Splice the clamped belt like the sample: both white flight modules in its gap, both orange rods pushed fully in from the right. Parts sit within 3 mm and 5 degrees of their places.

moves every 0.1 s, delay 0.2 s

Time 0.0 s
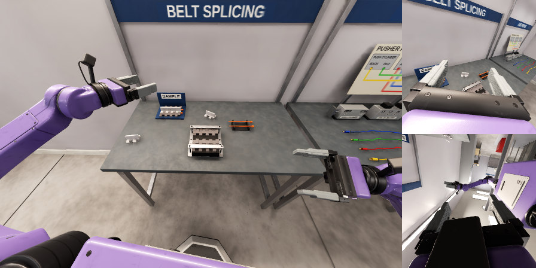C547 R563581292402507518485533407094e623602202 L449556365561515578579500439094e367573258

hold
B505500494
B516500480
B530499462
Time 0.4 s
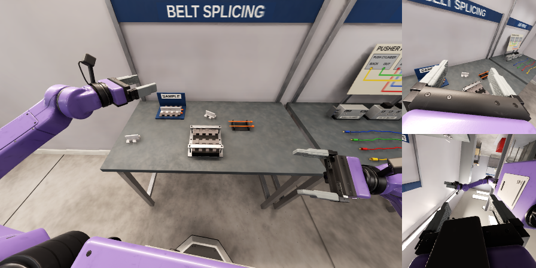C547 R563581292402507518485533407094e623602202 L449556365561514578579500439094e367573258

R503502505 L504503507 B542498447
B548497441
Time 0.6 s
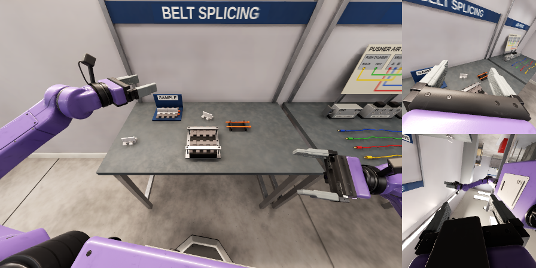C546 R563581292402507519485534407094e624603204 L450556365561514578579500439094e367573257

B546498444
B538498454
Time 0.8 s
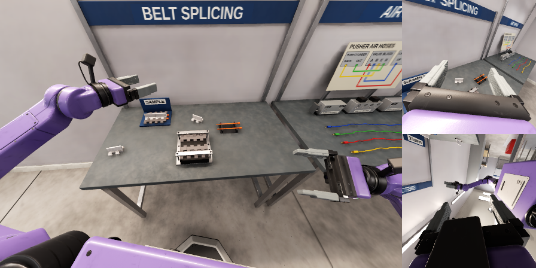C546 R563581292402507519485534407094e624602202 L450556365561514578579500439094e367573253

B525499469
B511500489
